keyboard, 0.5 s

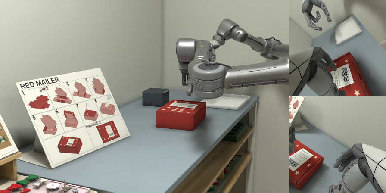R 287 287 1987, -5 97 -26, -98 0 19, 43, tips 14 21 134, 26 80 135, 7 80 135, -11 43 72. L 198 360 1765, -1 100 0, -18 0 -98, 34, tips 14 -16 126, 16 -86 127, 7 -47 81, -11 -44 72. Camera 1259, 0 21 98, 100 0 0

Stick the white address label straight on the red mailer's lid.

L> a49 r32 s96 q13
